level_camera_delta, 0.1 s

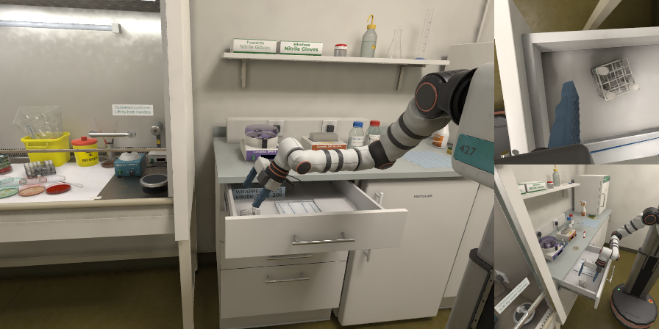R 42 422 828, -46 88 11, -30 -27 91, 96. Camera 1303, 1 33 94, 100 -3 0

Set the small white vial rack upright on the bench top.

R513512521489498493500
